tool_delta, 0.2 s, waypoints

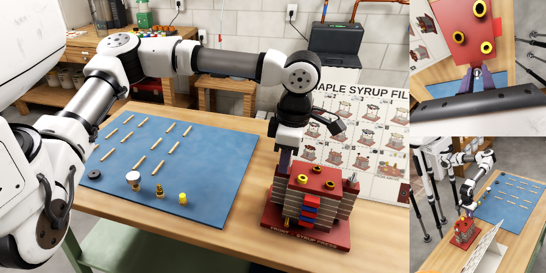R 171 410 471, 0 100 1, -37 1 -93, 19. Base. Camera 567, -2 57 82, 100 3 0

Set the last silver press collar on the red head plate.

R500500501500500500535 B500500500
